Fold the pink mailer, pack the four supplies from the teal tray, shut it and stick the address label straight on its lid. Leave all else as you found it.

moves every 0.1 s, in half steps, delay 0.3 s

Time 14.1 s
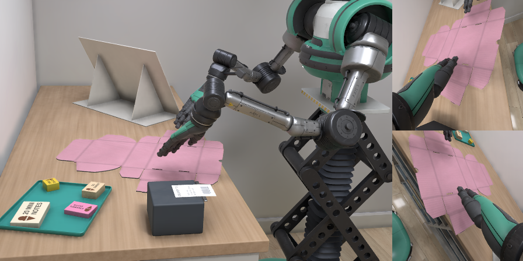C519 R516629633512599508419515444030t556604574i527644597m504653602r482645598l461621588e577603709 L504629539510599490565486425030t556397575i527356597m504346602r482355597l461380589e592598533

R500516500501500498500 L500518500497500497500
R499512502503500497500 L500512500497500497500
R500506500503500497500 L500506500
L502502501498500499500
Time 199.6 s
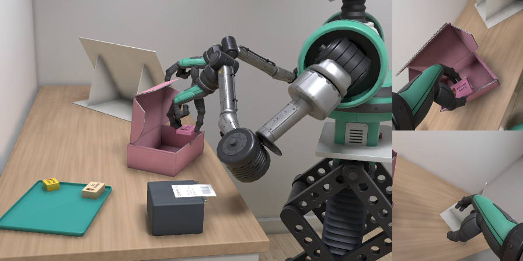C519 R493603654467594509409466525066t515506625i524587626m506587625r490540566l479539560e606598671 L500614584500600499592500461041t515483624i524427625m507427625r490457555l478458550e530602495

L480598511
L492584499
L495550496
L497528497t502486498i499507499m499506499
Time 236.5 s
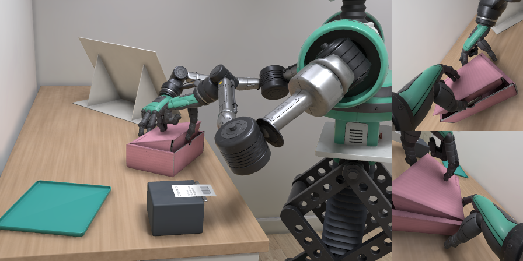C519 R477631608500596473434480428096t515488623i523606624m506606626r490540567l479539560e574595652 L493617580482598508590519460061t515492624i523415625m507415625r490460566l478460559e527592482

Ri502499500 L512522496479500450500t501493500i500503500m499506500e479492537
Ri501498500 L508522497488500471500t500494500m499509500
Ri498500500 L506514496494500489500t498506500
Ri497502500 L509518493t497509500m500501500
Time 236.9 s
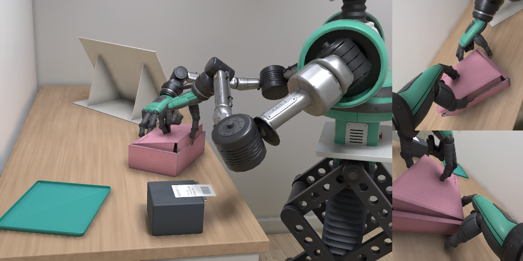C519 R478631608500596474434480427096t515488623i526605624m506606626r490540567l479539560e574595652 L497618578502600499592498460062t517487624i524412625m507409625r490460566l478460559e524591486

L507518494496500494500t498509500i500503501m500498500
hold
R497502501 L503520497i500506501
Li500506501
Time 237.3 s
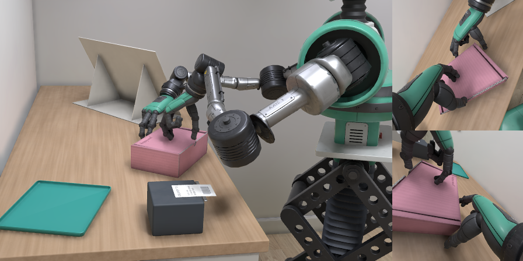C519 R478631608500596474435480427096t515488623i525605624m506606626r490540567l479539560e574595652 L498619578513599494591486460056t516486624i524412625m506417625r490460566l478460559e523590488

Li500506501
Li500507501
hold
L506520496494502493500
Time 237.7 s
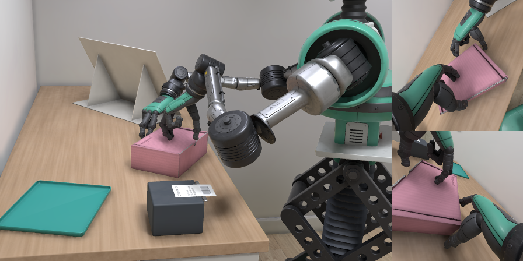C519 R478631608500596474435480427096t515488623i524606624m506606626r490540567l479539560e574595652 L498619578513599495591486460062t515491624i524413625m506415625r490460566l478460559e523590488

Li500508501
R498494506 L506516496
R496470531506504500500 L503498499497500497500
R501448555512508503500 L501476498499500502500i499509500
R519440560514510503500 L496450494507500516500i499507500
R542444552514510503500 L485434483513500531500i500498499
R565444546514510502500 L462446456520500545500i500494499
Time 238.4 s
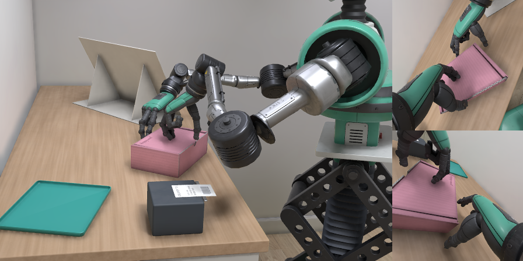C519 R477628612499597476434481428096t515488623i524606624m506606626r490540567l479539560e574594653 L498619578513599495591486460059t515491624i524418626m506415625r490460566l478460559e523590488

R582442547514512502500 L433464431524500553500
R588444549516512502500 L413474412526500558500
R581448544514510502500 L404474407524500562500i500499500
R551468528509506499500 L402474406525500564500
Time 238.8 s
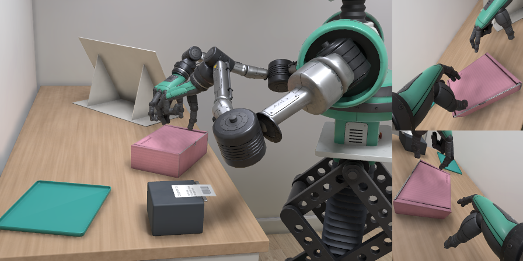C519 R487616623495599486429487431096t515487623i524606624m506606626r490540567l479539560e582591664 L492608573489599505591512460060t515491624i523417625m506415625r490460566l478460559e525587480

R520488510503502499500 L411478416524500557500
L446490448515502537500
R497502501
hold
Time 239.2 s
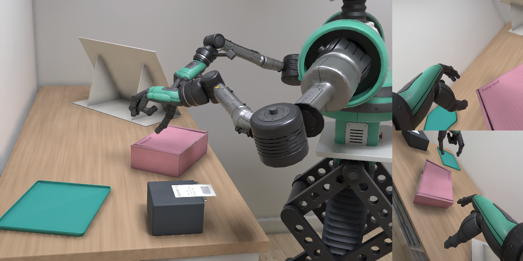C519 R500608630493600495425491435096t515487623i524606624m506606626r490540567l479539560e596588674 L471602555450584522577555466061t515491624i523415625m506415625r490460566l478460559e539576456

hold
hold
hold
hold
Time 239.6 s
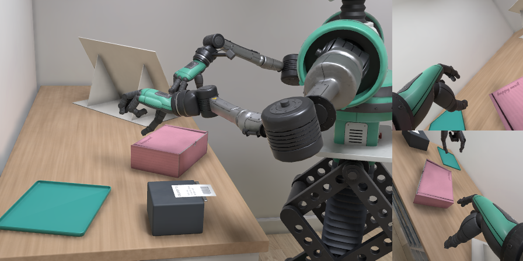C519 R500608630493600495425491435096t515487623i524606624m506606626r490540567l479539560e596588674 L466601551441577526570564469061t515491624i523415625m506415625r490460566l478460559e544572451

hold
hold
hold
hold
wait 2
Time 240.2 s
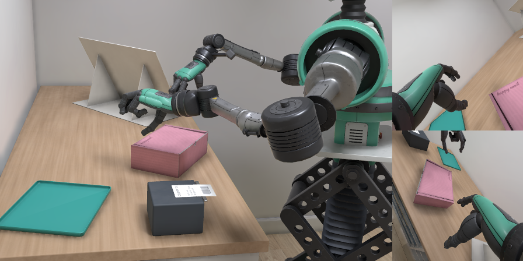C519 R500608630493600494425491434096t515487623i524606624m506606626r490540567l479539560e596588674 L466601551441577526570564469061t515491624i523415625m506415625r490460566l478460559e544572451

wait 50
R499500502 L499498502
R500500506 L498498506500502500500 B499500502
R500498511500502500500 L493500512e490506509 B497501504
R499498517 L490500520500502500500 B494501507
R498498521500504500500 L488498525500504500500 B492502509
R498498525500504500500 L487498531500506500500 B491502511
R498500532500506500500 L482498538500506500500 B490503513
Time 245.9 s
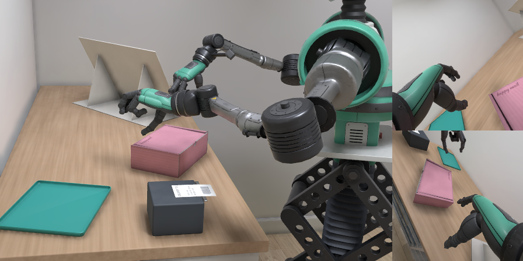C519 R500608631493600494425491434096t515487623i524606624m506606626r490540567l479539560e596588674 L466601551442577526570564468061t515491624i523415625m506415625r490460566l478460559e544572451

R496500537500506500500 L478500543500506500500 B488502515
R496500542500508500500 L476500548500506500500 B487503517
R497498544500508500500 L476498553500508500500 B486503518
R497500549502508501500 L475498557500508500500 B485504519
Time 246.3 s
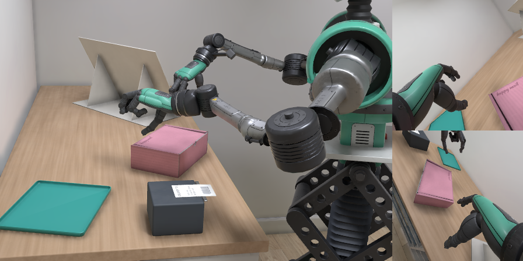C519 R500608631493600494425491435096t515487623i524606624m506606626r490540567l479539560e597587673 L466601551442577526570564468061t515491624i523415625m506415625r490460566l478460559e546578452

R496500548502508501500 L472500558500508500500 B484503521
R494498552500508500500 L471498561502508501500 B483504522
R493498553500508500500 L472498564502508501500e462514549 B483504522
R495498554500508500500e510486513 L472500564500508500500 B483504521
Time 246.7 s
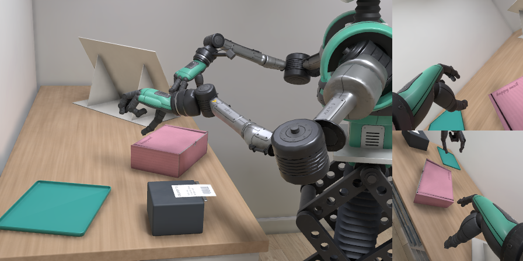C519 R500608631494600494425491435096t515487623i524606624m506606626r490540567l479539560e598586670 L466601552442577526570564468061t515491624i523415625m506415625r490460566l478460559e550584455

R497498550500510500500 L471498561499510502500 B483503521
R496500552500510500500 L471500561499510502500 B483503521
R495502550500508500500 L471498560500508500500 B483503521
R496500548500508500500 L475500557500508500500 B484504520
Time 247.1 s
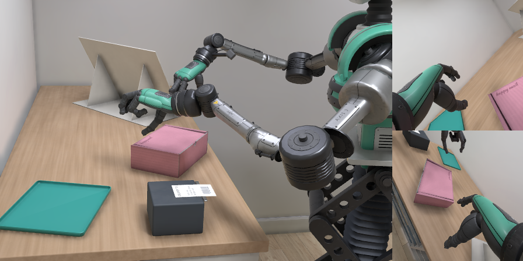C519 R500608631493600494425491434096t515487623i524606624m506606626r490540567l479539560e599584668 L466601552442577526570564469061t515491624i523415625m506415625r490460566l478460559e554588457

R494498545500508500500 L474498552502508501500 B485504519
R496500542502506501500 L476500548502506501500 B487503517
R496500537502506501500 L478500543500506500500 B488502516
R497500533500506500500 L481498542500506500500 B490502514
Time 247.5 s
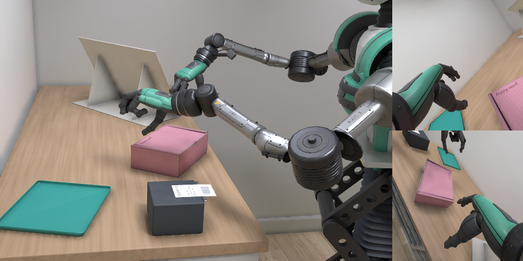C519 R501608631493600494425491435096t515487623i524606624m506606626r490540567l479539560e600583665 L466601552442577526570564468061t515491624i523415625m506415625r490460566l478460559e560589461

R497500529 L484498534500504500500 B491502512
R497500523500504500500 L487498527500504500500 B493502509
R498500516 L491500518 B494502507
R499500513 L495500513 B496501505
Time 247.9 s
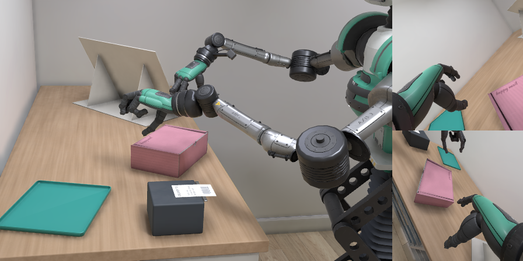C519 R501608631493600495425491435096t515487623i524606624m506606626r490540567l479539560e601582663 L467601552442577526570564468061t515491624i523415625m506415625r490460566l478460559e564589464

hold
L498500504
hold
hold
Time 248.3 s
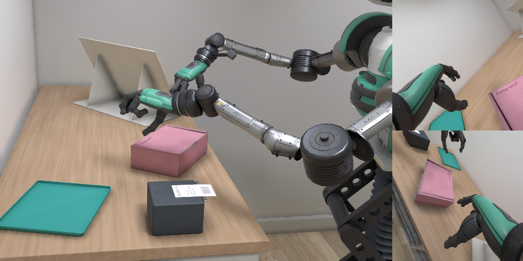C519 R501608631493600494425491434096t515487623i524606624m506606626r490540567l479539560e601581661 L467601551442577526570564468061t515491624i523415625m506415625r490460566l478460559e566589465

hold
hold
hold
hold
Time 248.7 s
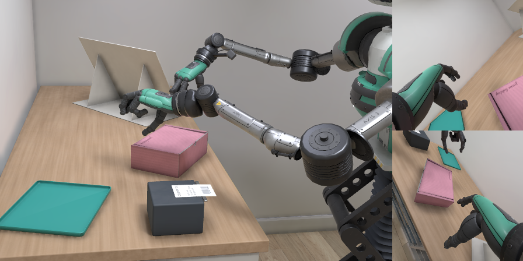C519 R501608631493600494425491434096t515487623i524606624m506606626r490540567l479539560e601581662 L467601552442577526570564468061t515491624i523415625m506415625r490460566l478460559e566589466

hold
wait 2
Lt500501500i500498501m500502500
Lt500506501i498492501m499515494
Lt500514500i495485500m499533478
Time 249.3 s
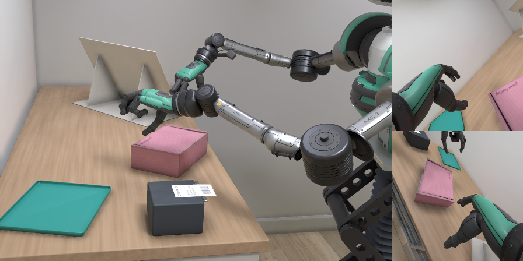C519 R501608631493600494425491434096t515487623i524606624m506606626r490540567l479539560e601581662 L467601552442577526570564468061t515491624i523415625m506415625r490460566l478460559e566589465

Lt500518499i494483498m500536460
Lt500515498i494487498m501525458
hold
hold
Li499500500m500501496
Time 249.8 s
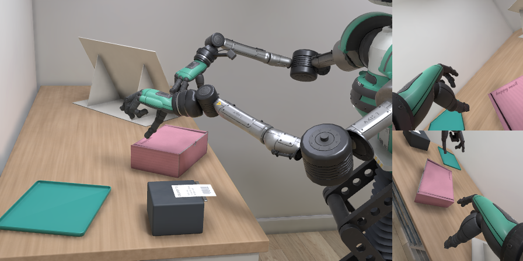C519 R501608631493600494425491434096t515487623i524606624m506606626r490540567l479539560e601581662 L467601552442577526570564468065t515504625i519401625m505447604r490460566l478460559e566589465

hold
hold
hold
L538504466501490507500t500495501i500505501
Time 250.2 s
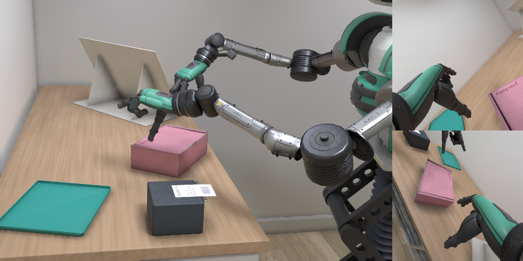C519 R501608631493600494425491434096t515487623i524606624m506606626r490540567l479539560e601581662 L467601552442577526570564468071t515512623i515396624m506456575r490460566l478460559e566589465

L577506432501478513500t500490501i500511501
L602508410501472518500t500488501i500511501
L602504410502472520500t500487500i500512500
L599508411502472520500t500488500i500513500e590526433
L597508412502470520500t500487500i500513500e589512437
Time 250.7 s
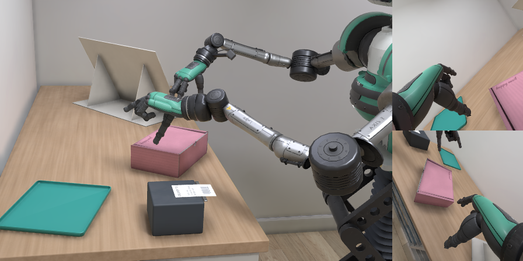C519 R500609631493600494425491434096t515487623i524606624m506606626r490540567l479539560e601581662 L473602545437575522570567474064t515507624i515400625m506457575r490460566l478460559e572594460

L597508412501470520500t500486500i500513500e586500438
L597508410501472520500t500488500i500513500
L597508410501472520500t500490500i500507500
L597506410502470520500t500493500i500505500
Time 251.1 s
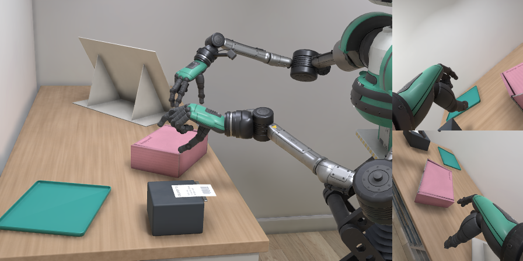C519 R501608631493600494425491434096t515487623i524606624m506606626r490540567l479539560e601581661 L493603527424565510564576488040t515492624i515416625m506457575r490460566l478460559e590599446

L597508412503470519500t500499500i500503500
L590506418501472518500t500498500e552456458
L559504446499482513500t500493499i500508499m500500499r500500499l501500499
L524500478t500499500i500501500m500499500r500499500l501501500
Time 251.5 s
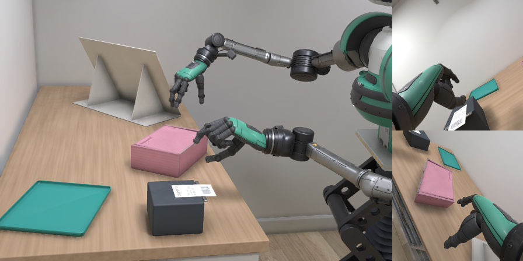C519 R501608631493600494425491434096t515487623i524606624m506606626r490540567l479539560e601581661 L512604508416554495554584501022t515479624i515427625m506457575r490460566l478460559e607596435

Lt500494499i500506499m500500499r500500499
L500500500t500502500i500497500m500500501r500500501
hold
hold
